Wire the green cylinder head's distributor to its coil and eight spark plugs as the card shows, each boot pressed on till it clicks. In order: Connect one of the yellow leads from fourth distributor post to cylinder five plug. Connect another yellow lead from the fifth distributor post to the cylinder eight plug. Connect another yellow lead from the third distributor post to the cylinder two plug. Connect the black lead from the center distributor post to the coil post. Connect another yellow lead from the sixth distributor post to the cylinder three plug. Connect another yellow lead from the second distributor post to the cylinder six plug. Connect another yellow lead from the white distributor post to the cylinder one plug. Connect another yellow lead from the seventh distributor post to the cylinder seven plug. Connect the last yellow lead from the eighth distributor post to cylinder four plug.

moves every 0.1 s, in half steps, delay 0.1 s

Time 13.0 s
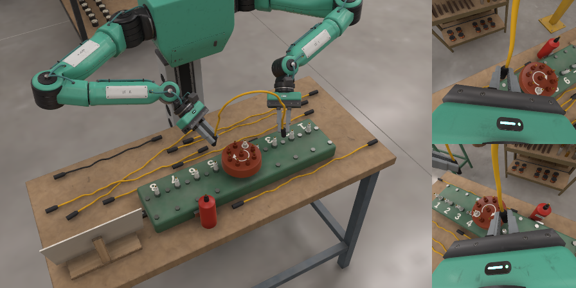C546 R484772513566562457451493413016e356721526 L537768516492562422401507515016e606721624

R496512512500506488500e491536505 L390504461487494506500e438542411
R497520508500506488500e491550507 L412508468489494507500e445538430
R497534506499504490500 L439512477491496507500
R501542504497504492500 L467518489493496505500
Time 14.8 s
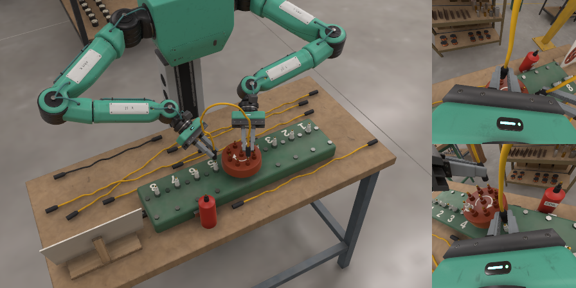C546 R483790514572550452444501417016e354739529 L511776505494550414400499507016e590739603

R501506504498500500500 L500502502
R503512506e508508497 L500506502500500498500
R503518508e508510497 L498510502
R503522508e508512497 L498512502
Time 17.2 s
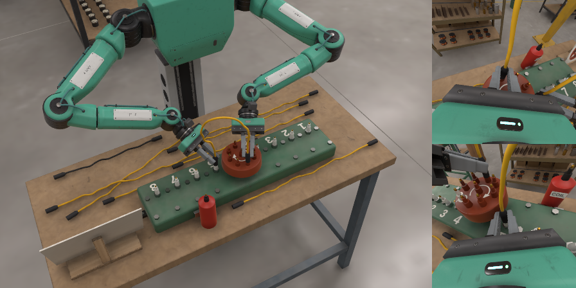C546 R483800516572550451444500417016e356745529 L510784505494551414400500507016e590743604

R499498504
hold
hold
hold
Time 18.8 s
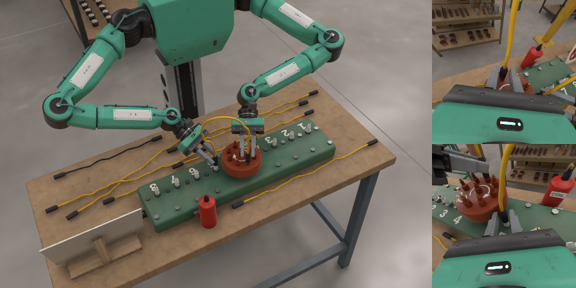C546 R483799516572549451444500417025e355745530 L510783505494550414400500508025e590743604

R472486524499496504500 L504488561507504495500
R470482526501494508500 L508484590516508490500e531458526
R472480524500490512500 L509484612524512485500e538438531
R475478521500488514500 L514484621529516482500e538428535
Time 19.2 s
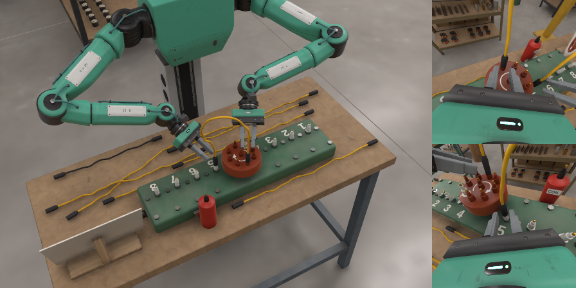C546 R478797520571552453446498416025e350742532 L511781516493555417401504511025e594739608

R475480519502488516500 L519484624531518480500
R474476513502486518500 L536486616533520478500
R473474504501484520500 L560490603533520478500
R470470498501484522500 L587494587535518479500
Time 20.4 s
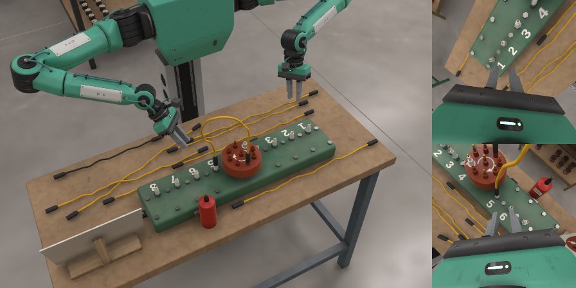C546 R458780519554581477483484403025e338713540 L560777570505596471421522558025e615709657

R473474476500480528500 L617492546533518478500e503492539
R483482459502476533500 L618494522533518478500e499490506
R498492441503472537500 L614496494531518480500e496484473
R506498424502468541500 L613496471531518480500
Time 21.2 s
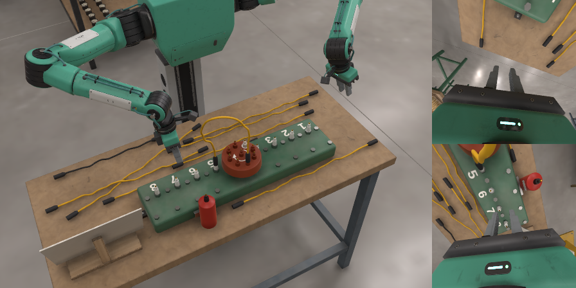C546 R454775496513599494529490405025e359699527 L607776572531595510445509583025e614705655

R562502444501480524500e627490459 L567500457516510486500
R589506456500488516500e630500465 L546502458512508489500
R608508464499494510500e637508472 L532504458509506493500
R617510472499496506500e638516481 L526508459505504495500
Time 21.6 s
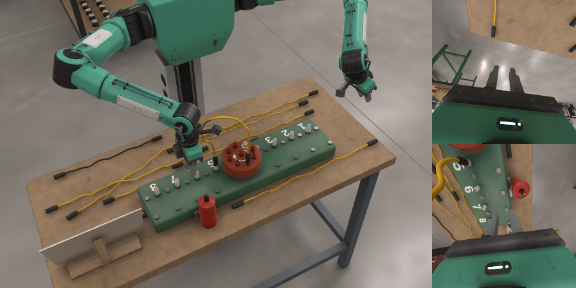C546 R466776483495600496544498410025e385696519 L622776563541589519452503588025e611704642

R618510476497496504500e637524489 L522508459505504495500
R611520483498498502500e630532496 L517520466
R600538492498498502500e617542502 L512538471503502496500
R584562504e602552504 L508562483
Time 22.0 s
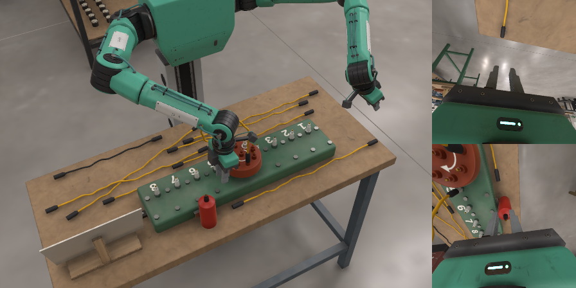C546 R491779477491600496547500411025e412700517 L627779554544587522454501589025e608705632

R567584515e580560505 L501584492
R544594518e560562504 L498594500
R526592514e546560504 L496590499
R511582508 L498582502
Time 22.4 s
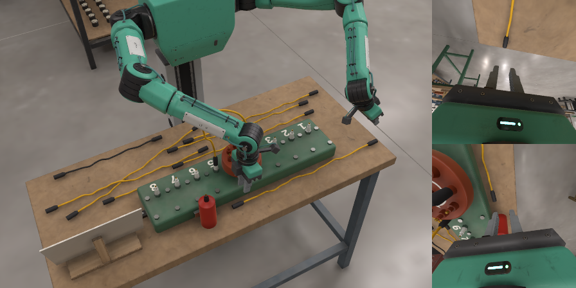C546 R506795479490599495547500412025e429710517 L628796552544587522455500589025e607713626

R501574504500500500500 L498572502
R498560502 L496556501
R498542502 L496540501500502500500e491520479
R496520501 L498520502e491512481
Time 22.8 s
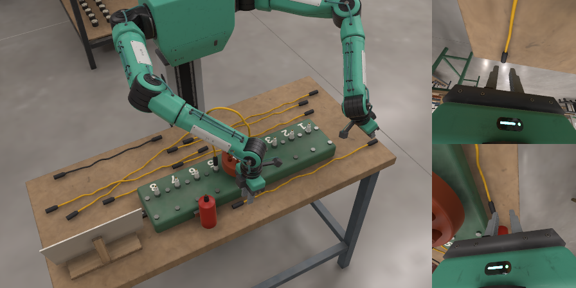C546 R508811480490599495547501412025e434720518 L628812552544587522455500589025e605722623

R496506501 L498506502
hold
hold
hold
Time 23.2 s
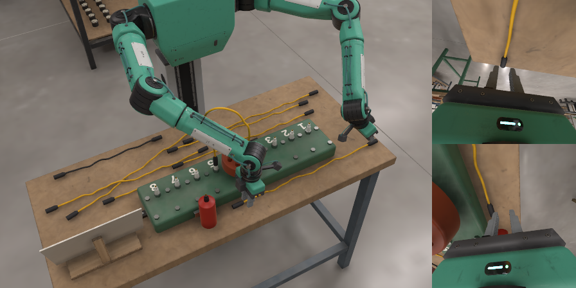C546 R508814480490599495547500412025e434722518 L628815552545587522455500589025e605722622

hold
L496496499
L494496499
hold
L496496501
hold
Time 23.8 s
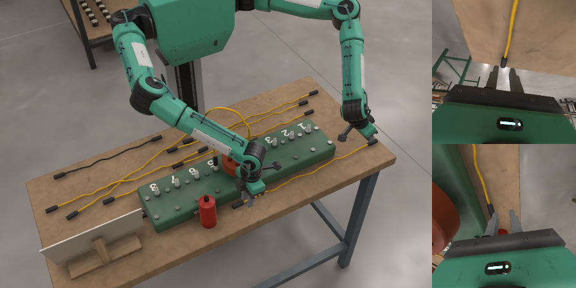C546 R508814480490599495547500412025e434722518 L628815551545587522455500589025e605722622

hold
R498498502500500500540
R498498502500500500540
R498498502500500500540
R496498501500500498535
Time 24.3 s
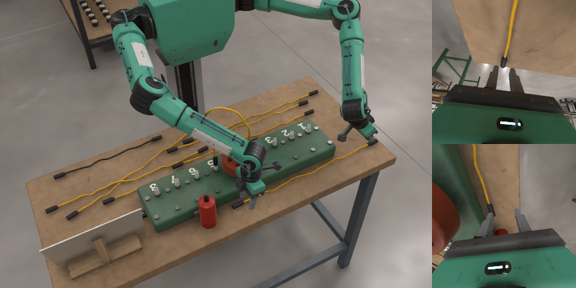C546 R508814480490599495547500412059e434722518 L628815551545587522455500589025e605722622

hold
hold
R498500502 L498498502
R498508500 L502504502
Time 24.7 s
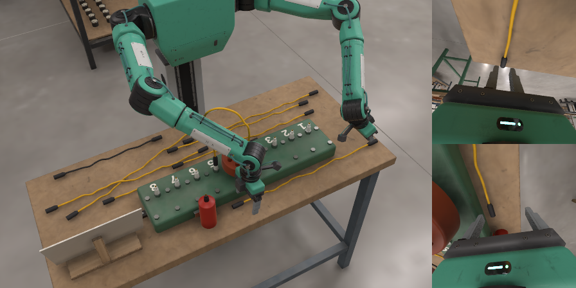C546 R508814480491599495547500412094e433722518 L628815551545587522455500589025e605722622

R496518499 L505510505500498500500
R492528499500502500500 L507518505
R492534499e513522506 L509522505500498498500
R492532501498502500500e514524504 L511522508
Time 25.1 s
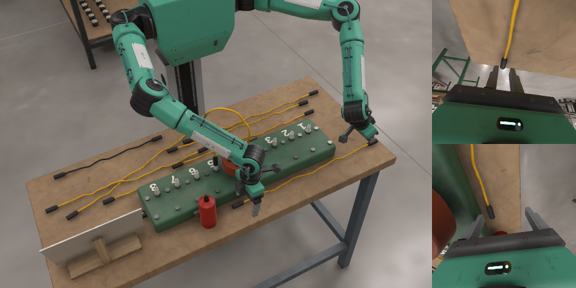C546 R508818480491599496547500412094e434725518 L629817552544587522454500589025e605724621

R492526503e508520503 L511522510
R491524505 L511520510500500500500
R491524505 L511522510
R494522503 L509520507
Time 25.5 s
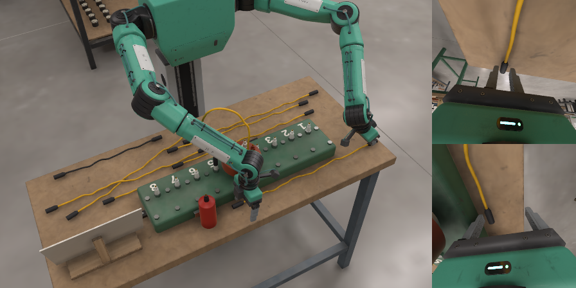C546 R506825480491599495546500411093e435728518 L632823553545587523454500589025e604727621

R494522503 L507520505
R495518503 L504512503
R495512503 L499508504
hold
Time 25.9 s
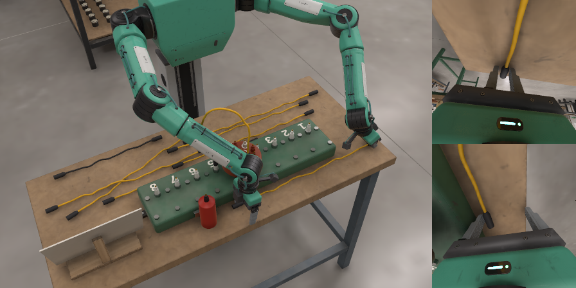C546 R506829480491599495546500411093e435731519 L634827554544587523454500589024e604730621

hold
R497502506500500500460 L497502504500500500475
R497502506500500500460
R498502502498498500460
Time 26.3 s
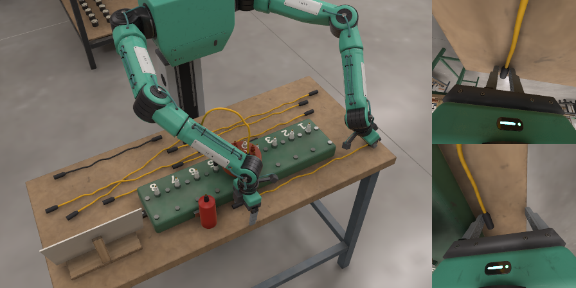C546 R506829480491599496545501411088e435731519 L634827554545586522454501589016e604730621

R498502498498500500460
R498502498498500500460
R500502498498500498469
hold
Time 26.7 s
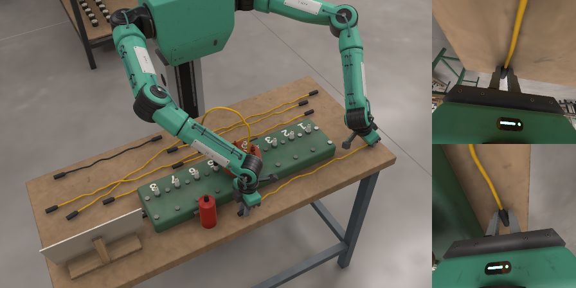C546 R506829481490599496546501411015e435732519 L634827554545586522454501589016e604730621

hold
R498498500 L498500502
R500490502498502498500 L498492502500498502500
R502476502499504496500 L496478501497498504500
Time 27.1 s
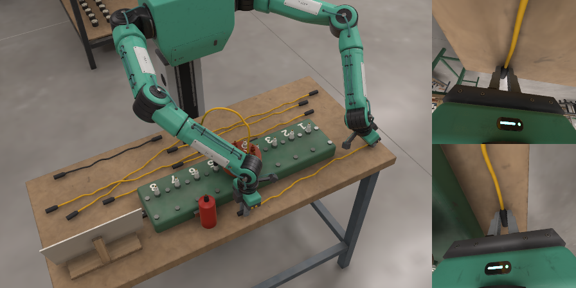C546 R506829480491600495546500411015e435732519 L634827554545586523454501589016e604730621

R502454502497506490500 L490456499493496505500
R495436503496508485500e465458487 L482436498489494507500
R482420498497512481500 L471420492484490510500
R469410492497514479500 L459412488482488512500
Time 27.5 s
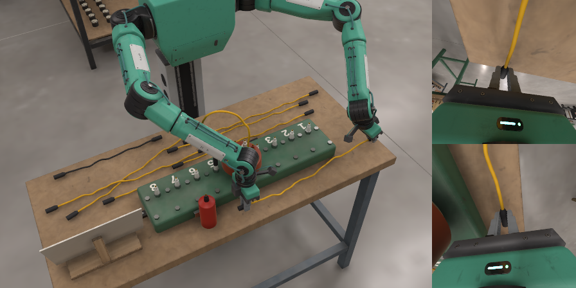C546 R506819480499600493541494409015e429725517 L632817553540590519451504587016e606726625

R454402486495516475500e405440487 L446406482480488513500e509456523
R446396482494518473500e396438494 L438402479478488515500e509454525
R442390482494518471500e391446501 L434398479478486515500e507460523
R440390484494518471500e390456509 L434398481478486515500e507466521
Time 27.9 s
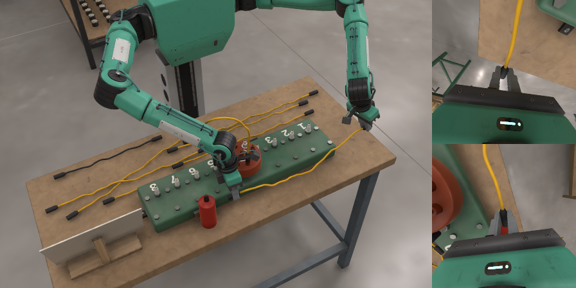C546 R497799477515598488527484405015e409711514 L621798549530595508443512581016e610716632

R440392482494518471500e391464515 L432398479477486517500e503470519
R436398481494520471500e392474521 L429404476475484517500e504476517
R430406478492522467500e385484529 L417412472471482518500e502478514
R422412477491524462500e380496536 L407420471469482520500e502482512
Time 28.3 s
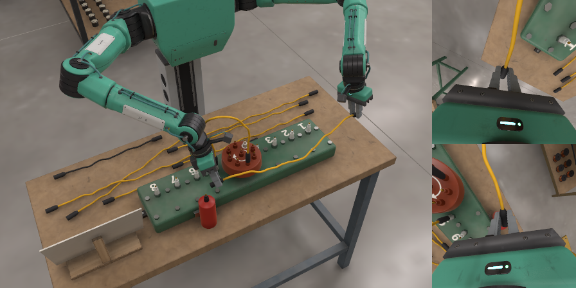C546 R484777473534592480509475404015e384702518 L607777544518598493432518571016e611709638

R416418476492526458500e377508544 L399424470467482522500e501486510
R412422476492528456500e380518550 L393426467464480523500e499488506
R412426476490528456500e389524555 L393432467464478525500e500492502
R414428476490528456500e399528559 L393436467464478525500e498494498
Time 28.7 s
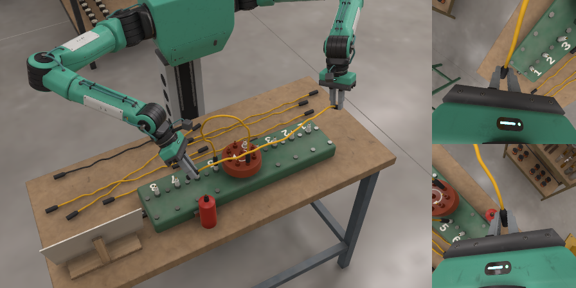C546 R467760467554577466482470406015e358703527 L585761537506596471420522556016e611705642

R414432478490528456500e407532562 L392438467462480523500e497492494
R415438486490528458500 L391442473462480523500
R420450509491526462500 L394454489469482522500
R428466537492520469500 L402470511473484519500
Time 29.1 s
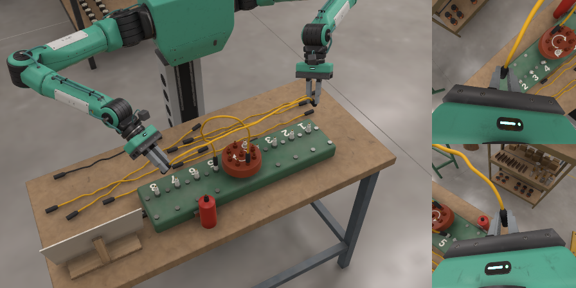C546 R449747463565555448455474415015e337709541 L562748531496585447409519537016e611703641

R438484568493516475500 L409486534478488513500
R442496595495512481500 L412498552482490512500
R446502610496510483500 L415502563486492510500e500502500
R448506610496510483500 L416504565487492508500e497498492
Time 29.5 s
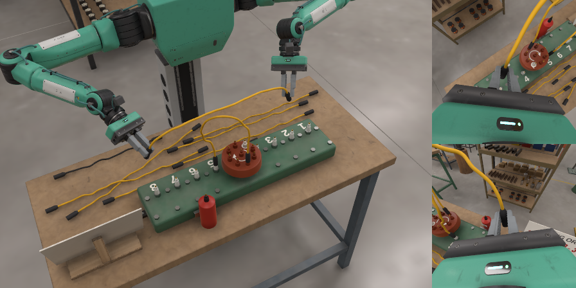C546 R436744478567541438441479422015e321719558 L543746538493576435405515527016e611704641

R451512608496510483500 L417508563487492508500e495504481
R454522599498510484500 L418514553486492510500e491510466
R466544572498510486500 L425524530486492510500e483524445
R477564547496510485500e487556563 L432536507487492508500e480534429
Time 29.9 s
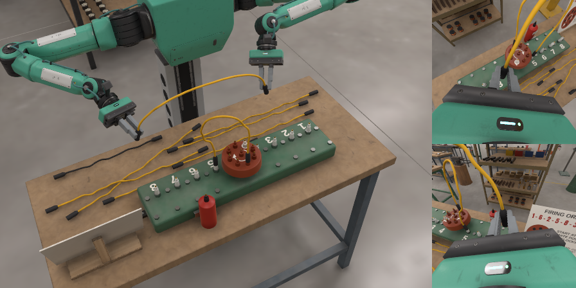C546 R425747499566531432433485428015e310729582 L525748550492568428403511520016e610704638

R491576519496510485500e500558532 L445542486487494508500e473542430
R499580504498508488500e507552509 L455542474489494507500
R502578498499506490500e508524489 L461540472489494507500
R500566498499506492500e504478468 L469536478491496505500
